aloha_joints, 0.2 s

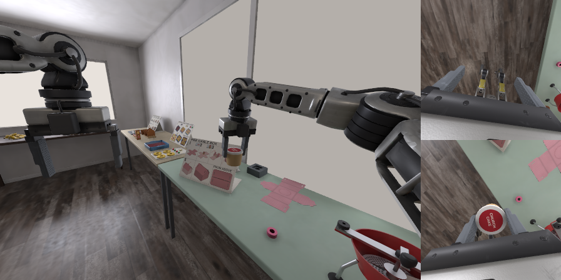R joints 124 39 -110 70 -72 93 -148, 546 -276 376, 17 -1 -98, -6 -100 0, 59. L joints 132 18 -114 68 -50 98 -137, 485 116 418, 0 0 -100, 0 -100 0, 110. Torso joints 432. Base. Camera 126 -33 554, 90 -34 -27, -35 -94 0
[2.310, 0.321, -1.997, 1.180, -0.878, 1.710, -2.386, 1.00, 2.163, 0.677, -1.914, 1.223, -1.253, 1.620, -2.585, 0.54, 0.432, 0.000, 0.000, 0.000]

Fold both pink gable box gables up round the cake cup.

[2.306, 0.319, -1.998, 1.174, -0.878, 1.711, -2.390, 1.00, 2.161, 0.672, -1.914, 1.215, -1.252, 1.621, -2.589, 0.50, 0.432, -0.016, 0.000, -0.008]
